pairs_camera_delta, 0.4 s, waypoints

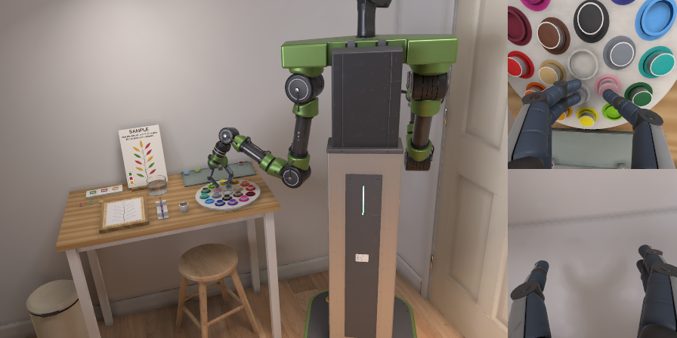R 745 -378 2212, 21 -29 93, -4 -96 -28, 126, tips 0 -75 146, 12 74 147, -12 74 147. L -144 68 2129, 15 90 41, -98 19 -6, 31, tips 0 24 144, 12 -24 146, -12 -24 146. Base. Camera 1746, -7 -91 -40

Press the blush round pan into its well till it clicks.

R: position x=+1 y=+0 z=+0 thumb thumb_x=+0 thumb_y=+0 thumb_z=+0 index index_x=+0 index_y=+0 index_z=+0 middle middle_x=+0 middle_y=+0 middle_z=+0 | L: position x=+4 y=+19 z=+7 rotation rx=-0.2 ry=+0.3 rz=-0.5 grip=+3 thumb thumb_x=+0 thumb_y=+3 thumb_z=+2 index index_x=+0 index_y=+1 index_z=+0 middle middle_x=+0 middle_y=+1 middle_z=+0 | base forward=+0 left=+0 turn_left=+0.0
